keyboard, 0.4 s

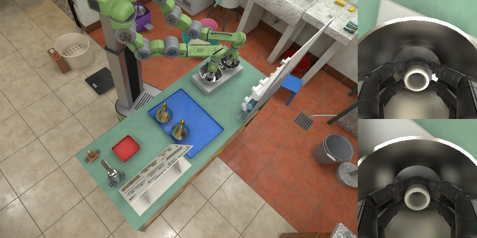R 341 1284 1048, 0 100 0, -24 0 -97, 36, tips 19 -26 146, 18 26 146, -18 26 146, -18 -26 146. L 493 1284 1178, 0 100 0, 86 0 -50, 37, tips 18 25 146, 18 -27 146, -18 -27 146, -18 25 146. Base. Camera 1356, 8 88 47, 100 -9 0

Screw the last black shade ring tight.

R> e1 z5 thumb 0 -12 3 index 0 16 4 middle 0 16 4 ring 0 -16 4 L> w1 e1 z4 thumb 0 11 2 index 0 -13 3 middle 0 -15 3 ring 0 14 3
